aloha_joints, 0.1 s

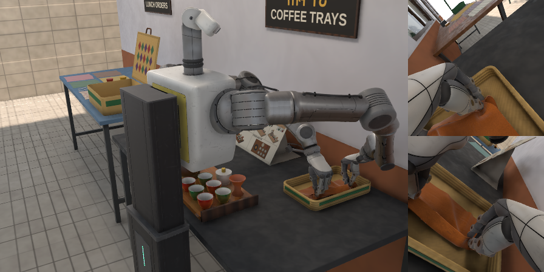R joints 81 40 -127 65 4 34 70, 689 -148 38, 1 0 -100, 12 99 0, 0, tips 17 42 134, 26 56 136, 7 57 135, -11 46 61. L joints 78 22 -106 74 -53 26 122, 526 -126 38, 0 1 -100, 12 99 1, 0, tips 18 -46 135, 25 -58 135, 7 -50 134, -11 -47 60. Torso joints 783. Base. Camera -592 -1073 828, 50 79 -36, 84 -55 -4
[1.361, 0.378, -1.842, 1.289, -0.927, 0.459, 2.128, 0.00, 0.018, -0.046, 0.135, 0.025, -0.058, 0.135, 0.007, -0.050, 0.134, -0.011, -0.047, 0.060, 1.411, 0.700, -2.225, 1.137, 0.074, 0.590, 1.227, 0.00, 0.017, 0.042, 0.134, 0.026, 0.056, 0.136, 0.007, 0.057, 0.135, -0.011, 0.046, 0.061, 0.783, 0.000, 0.000, 0.000]

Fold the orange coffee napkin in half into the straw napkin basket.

[1.350, 0.365, -1.842, 1.273, -0.927, 0.455, 2.121, 0.00, 0.020, -0.066, 0.127, 0.023, -0.050, 0.132, 0.006, -0.043, 0.130, -0.011, -0.047, 0.060, 1.400, 0.700, -2.223, 1.128, 0.075, 0.593, 1.218, 0.00, 0.018, 0.058, 0.128, 0.024, 0.048, 0.132, 0.006, 0.051, 0.131, -0.011, 0.046, 0.061, 0.783, 0.000, 0.000, 0.000]
